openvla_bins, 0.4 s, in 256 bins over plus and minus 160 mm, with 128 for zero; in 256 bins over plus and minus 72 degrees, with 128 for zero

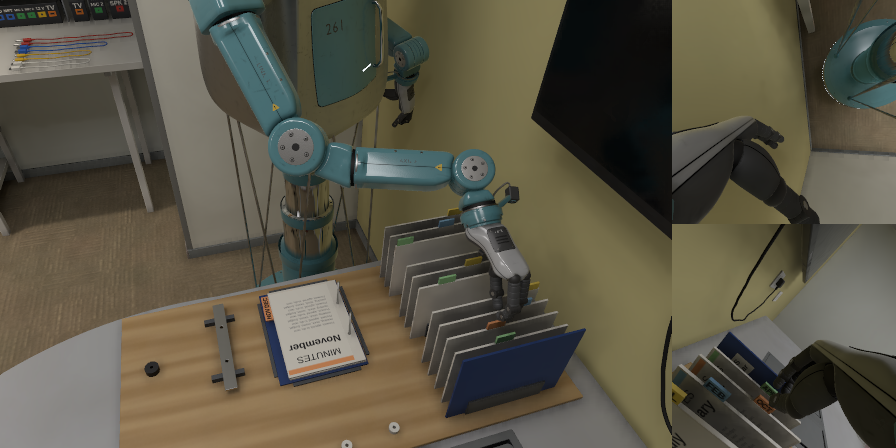R 269 134 822, 5 89 45, 28 42 -86, 8, tips 15 35 124, 21 58 125, 4 58 125. L 138 -332 1455, -54 3 84, -64 -67 -38, 96, tips 15 12 123, 21 -106 124, 4 -106 125. Base. Camera 1592, 2 -75 -66

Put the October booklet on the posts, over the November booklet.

128 130 130 128 128 127 22 128 128 128 128 128 128 128 128 128 128 128 128 128 128 128 255 128 128 128 128 128 128 128 128 128 128 128 128
